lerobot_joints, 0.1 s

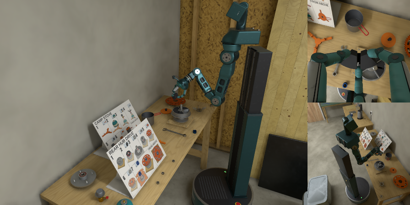R joints 36 2 138 48 -97 112, 433 -133 290, 51 -19 -84, -63 -75 -21, 43, tips 0 -29 150, 26 15 151, -27 15 151. Torso joints 813. Base. Camera 564 1532 996, 2 -91 -42, -100 -1 -2
{"j1.pos": 36.5, "j2.pos": 2.3, "j3.pos": 138.5, "j4.pos": 48.2, "j5.pos": -96.7, "j6.pos": 111.7, "grip.pos": 29, "thumb_x.pos": 0.0, "thumb_y.pos": -29.1, "thumb_z.pos": 150.4, "index_x.pos": 25.8, "index_y.pos": 14.9, "index_z.pos": 150.7, "middle_x.pos": -26.8, "middle_y.pos": 15.5, "middle_z.pos": 150.9, "t1.pos": 812.9, "forward.pos": 0.0, "left.pos": 0.0, "turn_left.pos": 0.0}

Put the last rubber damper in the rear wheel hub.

{"j1.pos": 36.1, "j2.pos": 2.5, "j3.pos": 138.1, "j4.pos": 47.9, "j5.pos": -96.5, "j6.pos": 111.7, "grip.pos": 19, "thumb_x.pos": 0.0, "thumb_y.pos": -0.6, "thumb_z.pos": 136.0, "index_x.pos": -12.2, "index_y.pos": -3.1, "index_z.pos": 127.7, "middle_x.pos": 11.5, "middle_y.pos": -7.1, "middle_z.pos": 124.5, "t1.pos": 812.9, "forward.pos": -38.4, "left.pos": -0.7, "turn_left.pos": 2.0}
